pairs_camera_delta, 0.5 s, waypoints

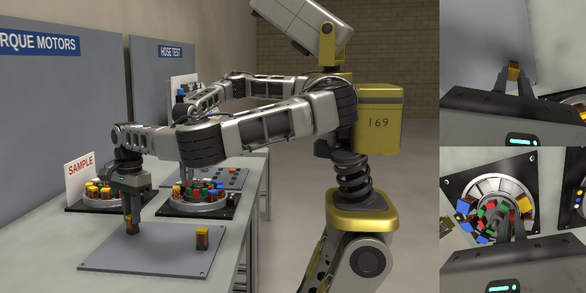R -98 108 1228, 2 98 21, -99 -2 16, 9. L -219 177 1016, 1 98 21, -77 -12 63, 22. Base. Camera 422, -2 -98 -21

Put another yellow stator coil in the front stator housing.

R: position x=+0 y=+16 z=+3 rotation rx=+0.0 ry=+0.3 rz=+0.1 grip=-9 | L: position x=+0 y=+2 z=+1 rotation rx=+0.0 ry=-0.7 rz=-0.2 grip=-22 | base forward=+0 left=+0 turn_left=+0.1
